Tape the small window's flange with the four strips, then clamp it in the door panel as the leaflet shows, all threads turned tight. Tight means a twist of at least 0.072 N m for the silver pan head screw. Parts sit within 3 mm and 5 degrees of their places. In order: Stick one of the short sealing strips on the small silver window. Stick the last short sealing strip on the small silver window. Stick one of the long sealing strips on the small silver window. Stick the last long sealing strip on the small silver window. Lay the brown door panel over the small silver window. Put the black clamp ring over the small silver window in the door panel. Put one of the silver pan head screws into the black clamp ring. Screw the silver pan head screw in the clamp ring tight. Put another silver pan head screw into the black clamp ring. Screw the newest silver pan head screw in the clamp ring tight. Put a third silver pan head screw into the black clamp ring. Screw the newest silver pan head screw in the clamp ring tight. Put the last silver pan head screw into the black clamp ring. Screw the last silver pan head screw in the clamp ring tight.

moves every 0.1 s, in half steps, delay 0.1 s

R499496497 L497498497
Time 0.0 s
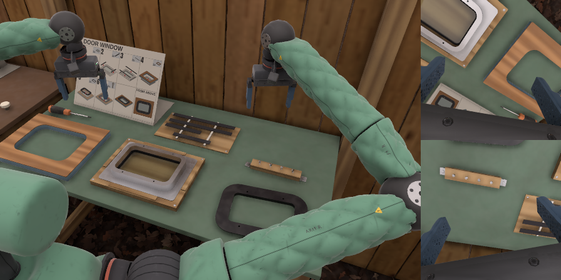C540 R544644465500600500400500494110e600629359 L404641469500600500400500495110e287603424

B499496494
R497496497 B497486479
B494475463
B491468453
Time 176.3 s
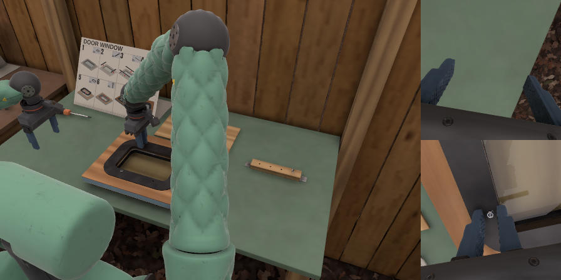C540 R437702485500600501461501408017e495566404 L356689477500600500465500406088e259648398

R503500497498396499500e592564554
R501498496498396499500e630600569
R503498499500396500500e633620572
R504498500500398500500
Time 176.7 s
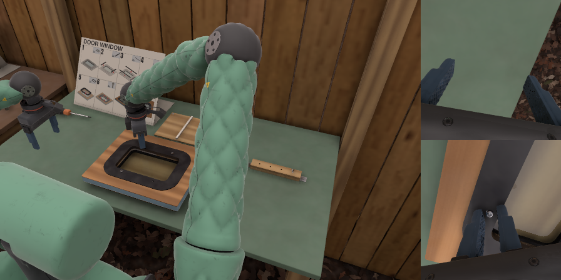C540 R437702485501600500533500406017e517578413 L356689477500600500465500406088e259648398

R501496498500398500500
R495496496500396500500
R500498496500394500500
R503500497500398500500
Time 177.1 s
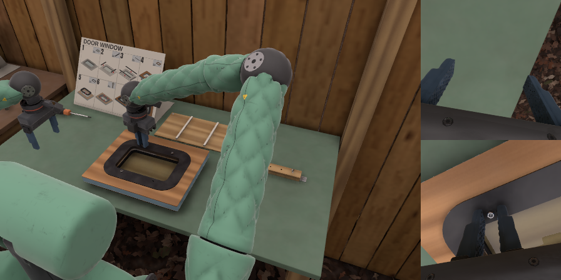C540 R437702486501600500591500458017e533594421 L356689477500600500465500406088e259648398

R505498498500394500500e525556525
R501498498500396500500
R499496497500398500500
R500498496500394500500e513552522
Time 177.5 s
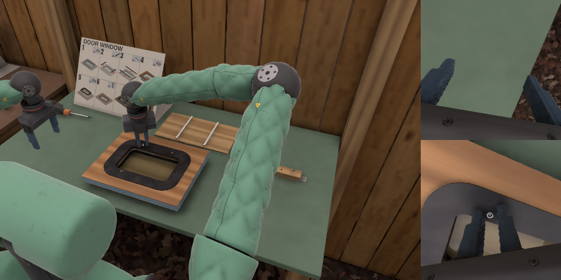C540 R437702486500600501594499534017e540604424 L356689477500600500465500406088e259648398

R501498496500394500500
R503498499500396500500e510548519
R503498499498396499500
R501496498498396499500e504544517
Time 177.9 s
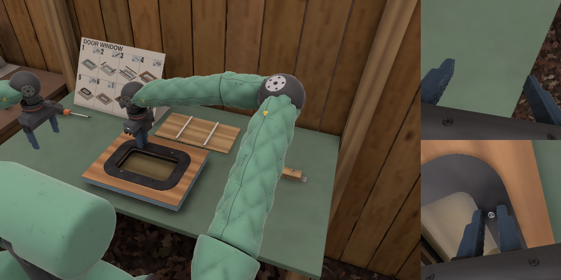C540 R437703486500600501541499591017e545613427 L356689477500600500465500406088e259648398

R501498498500396500500
R501498496500394500500e505542515
R501498496500394500500
R501498498500396500500e500538515
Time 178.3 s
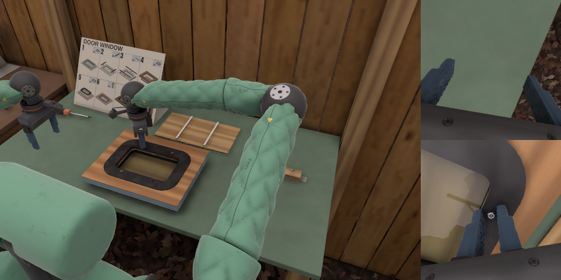C540 R437702486500600500463500593017e548621429 L356689477500600500465500406088e259648398

R501498498500398500500
R501496498500394500500
R503500497500394500500e497536512
R503498499500396500500
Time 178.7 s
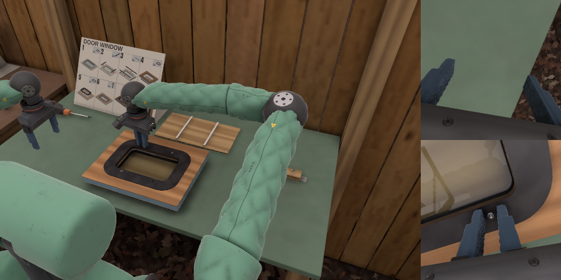C540 R437702486500600500408500538017e550628430 L356689477500600500465500406088e259648398

R501496496501398498500
R501496496500404500500e496528511
R501498498500438500500
R501498498500480500500
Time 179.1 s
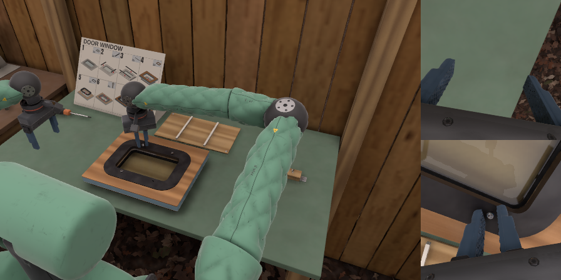C540 R437702485500600500407500462017e551633431 L356689477500600500465500406088e259648398

hold
R501496498500500500483
hold
hold
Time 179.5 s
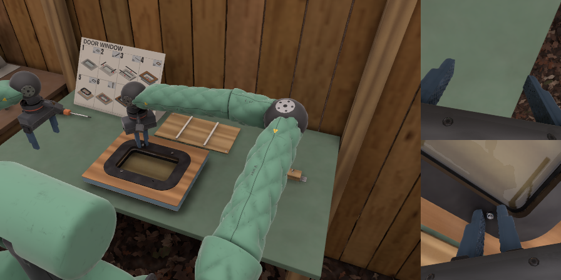C540 R437703486500600500411500454012e551633432 L356689477500600500465500406088e259648398

R501496496
hold
hold
R501496496500544500500
R501496496500586500500
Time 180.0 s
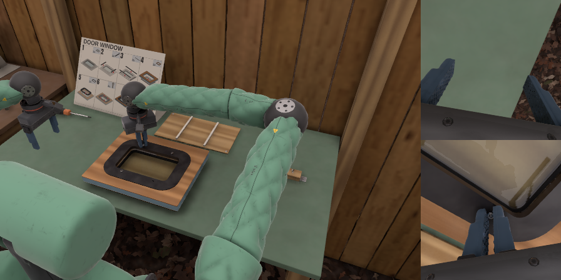C540 R437703486500600500411500454008e551633431 L356689477500600500465500406088e259648398

R501496496500600500500e487484501
R501496496500600500500
R501496496500602500500e485480500
R501496496500602500500
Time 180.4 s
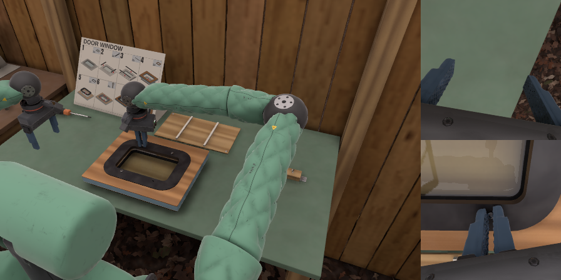C540 R437703486500600500402500521008e550629431 L356689477500600500465500406088e259648398

R501496496502600501500
R501496496502600501500e485480500
R501496496499600502500
R501496496499602502500e481476499
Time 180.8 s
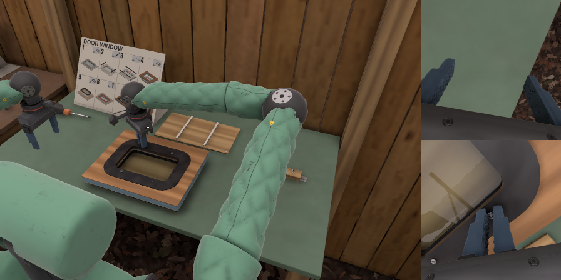C540 R437703486500600501444500583008e548623429 L356689477500600500465500406088e259648398

R501496496500602500500
R501496496500600500500
R501496496500602500500e477474499
R501496496500602500500
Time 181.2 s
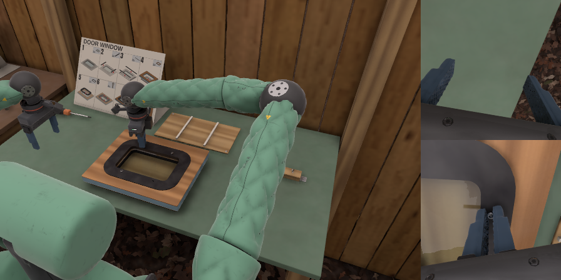C540 R437703486500600500517500599008e546616428 L356689477500600500465500406088e259648398

R501496496500600500500
R501496496500602500500e471470497
R501496496500602500500
R501496496500602500500
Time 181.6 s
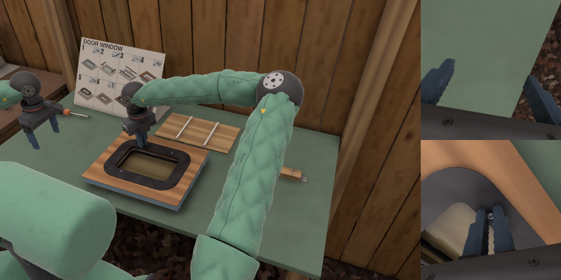C540 R437703486500600500580500559008e542608426 L356689477500600500465500406088e259648398

R501496496500602500500e465468495
R501496496500600500500
R501496496500602500500
R501496496500602500500e457464494
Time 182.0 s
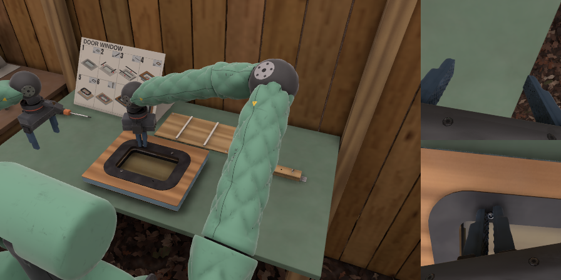C540 R437703486500600500599500488008e537599423 L356689477500600500465500406088e259648398

R501496496500600500500
R501496496500602500500
R501496496500598500500
R501496496500600500500
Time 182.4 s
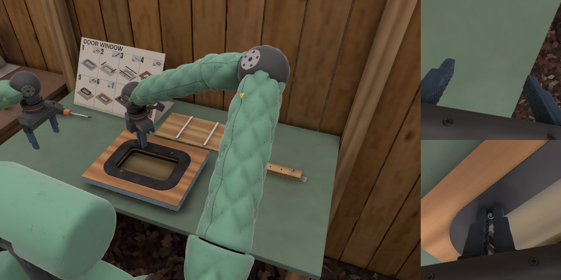C540 R437703486500600500562500422008e529589419 L356689477500600500465500406088e259648398

R501496496500600500500e438464488
R501496496500594500510
R501496496500558500509
R501496496500518500500
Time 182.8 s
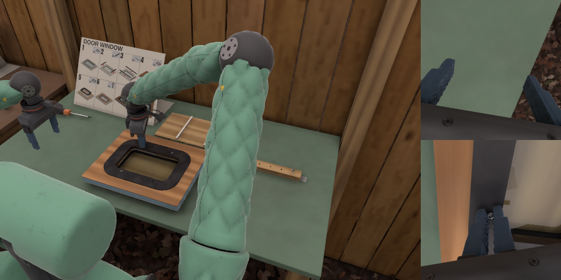C540 R437703486500600500493500400008e518579414 L356689477500600500465500406088e259648398

R504496500
hold
hold
hold
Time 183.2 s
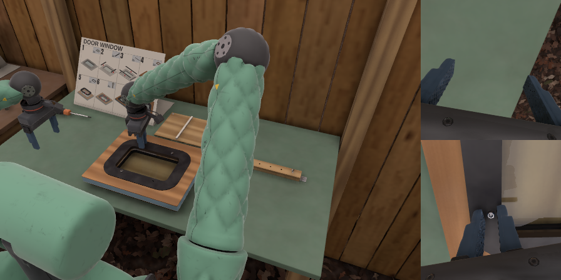C540 R437703486500600500485500401017e517578413 L356689477500600500465500406088e259648398

hold
hold
hold
R503498497500456500500
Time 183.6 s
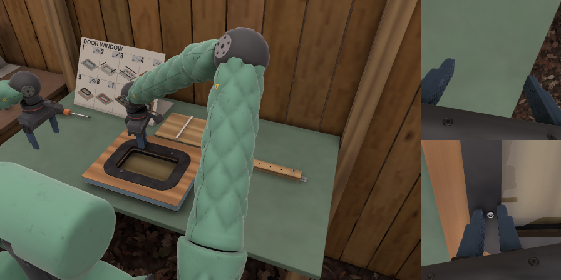C540 R437703486500600500485500401017e517578413 L356689477500600500465500406088e259648398

R503498497500412500500
R503498497500396500500
R503498499500396500500
R501496498500396500500
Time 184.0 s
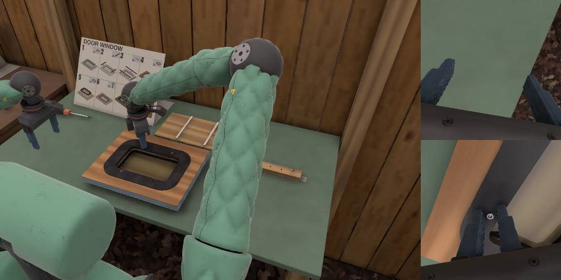C540 R437703486500600500546500411017e526585417 L356689477500600500465500406088e259648398

R499496497500398500500e529556529
R501498496500396500500
R501498496500396500500
R503498499500394500500e524556527
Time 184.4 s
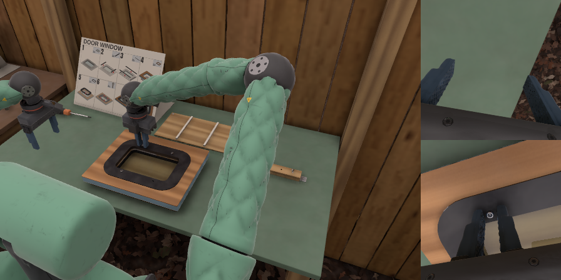C540 R437703485500600500595500470017e535596421 L356689477500600500465500406088e259648398

R501498498500396500500
R501498498500396500500
R501498496500396500500e513552520
R501496496500396500500
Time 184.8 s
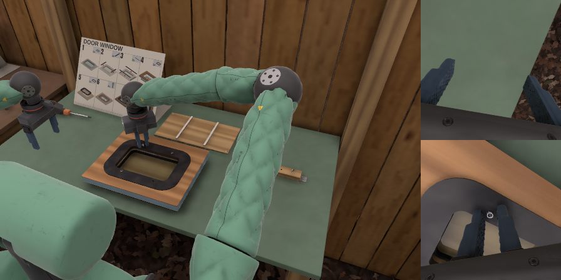C540 R437703486500600500588500547017e541606425 L356689477500600500465500406088e259648398

R501496498500396500500
R501498498500398500500e508544518
R501498498500394500500
R501498496500396500500
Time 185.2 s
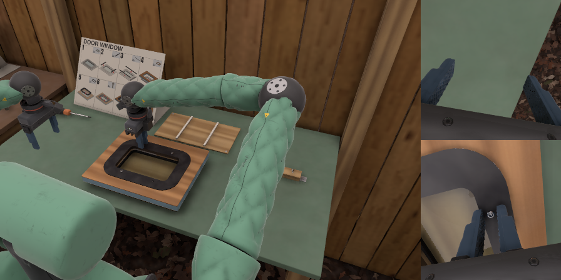C540 R437703486501600500529499596017e545614427 L356689477500600500465500406088e259648398

R501498496500394500500e505542515
R503498499500396500500
R501498498500394500500
R501498496498396499500e499538514
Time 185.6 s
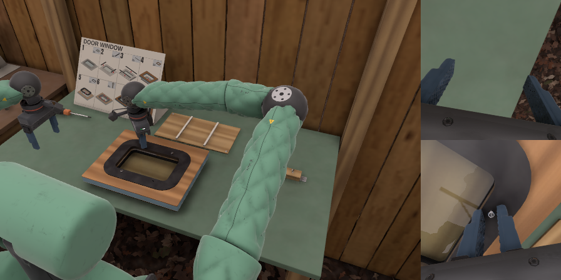C540 R437703486500600501451500587017e548622429 L356689477500600500465500406088e259648398

R501496498498394499500
R501498498500396500500e499536513
R501498498500396500500
R503498497500396500500e497534512
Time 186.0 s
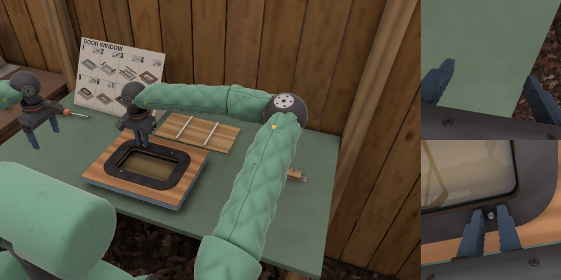C540 R437703486500600500403500525017e550628430 L356689477500600500465500406088e259648398

R501498496500396500500
R501496498500394500500e496530511
R501498498500404500500
R501496498500440500500
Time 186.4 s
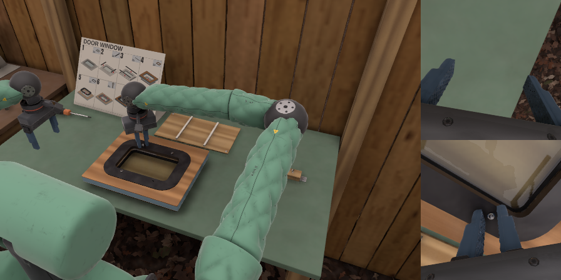C540 R437703486500600500414500450017e551634432 L356689477500600500465500406088e259648398

hold
hold
R501498496500500500483
hold
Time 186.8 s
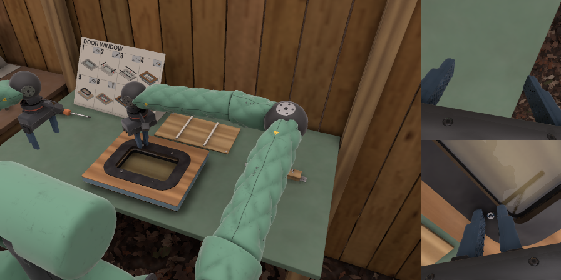C540 R437703486500600500424500435017e552636432 L356689477500600500465500406088e259648398

hold
hold
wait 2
R501496498500544500500e488494504
R501496498500588500500
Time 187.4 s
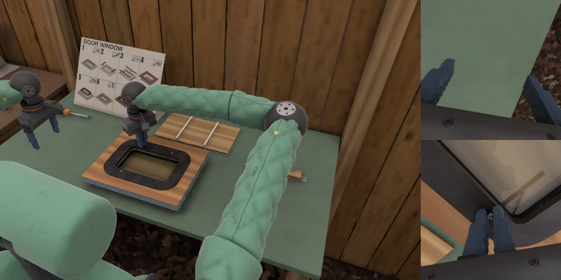C540 R437703486500600500424500435008e552636432 L356689477500600500465500406088e259648398

R501496498502602501500
R501496498502604501500e487482501
R503496499500604500500
R503496499500604500500
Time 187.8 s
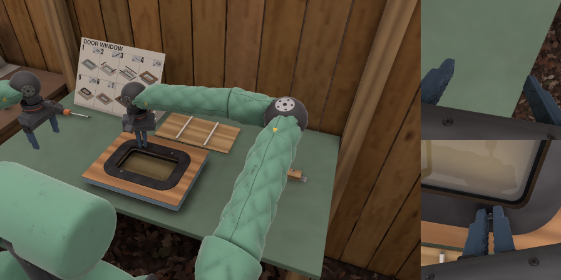C540 R437703486500600500400500502008e551631431 L356689477500600500465500406088e259648398

R503496499502604501500e485480500
R503496497502604501500
R503496497500604500500e483478500
R503496497500604500500
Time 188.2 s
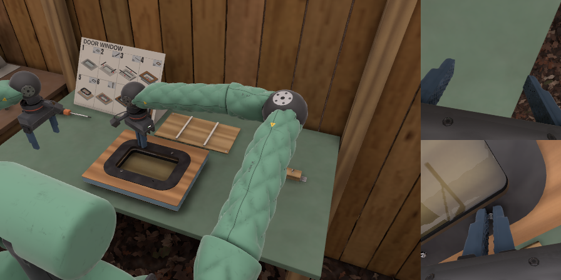C540 R437703486500600500431500573008e549625430 L356689477500600500465500406088e259648398

R503496497501604498500
R503496497501604498500e478474500
R503496497500606500500
R503496497500604500500e477472497
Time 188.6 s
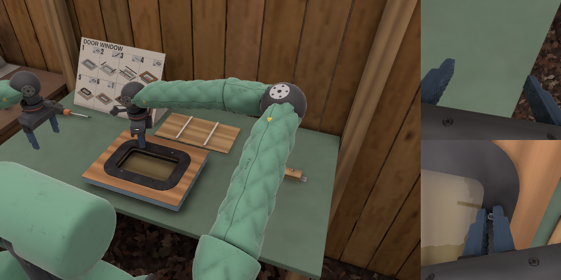C540 R437703486500600500504500600008e547618428 L356689477500600500465500406088e259648398

R504496495500602500500
R504496495501606498500
R504496495500604500500e471468497
R504496495500602500500
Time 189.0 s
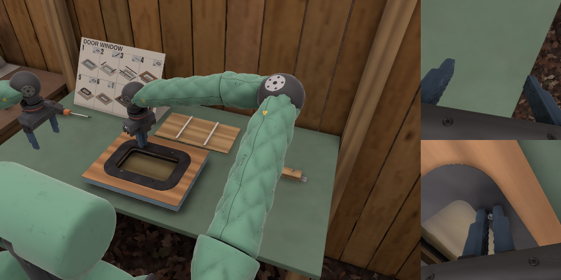C540 R437703486500600500574500567008e544611426 L356689477500600500465500406088e259648398

R502496494500604500500
R502496494498606499500e461466495
R502496494498604499500
R502496494500602500500
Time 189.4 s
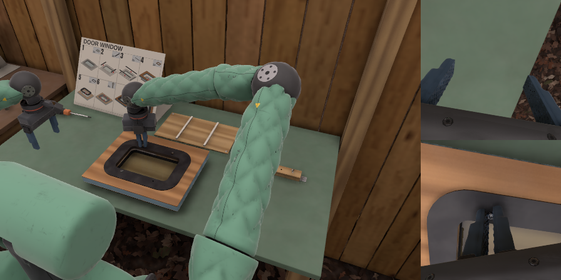C540 R437703486499600501600501494008e539601423 L356689477500600500465500406088e259648398

R502496494500602500500
R501496496498606499500e449462493
R501496496498604499500
R500496496500606500500
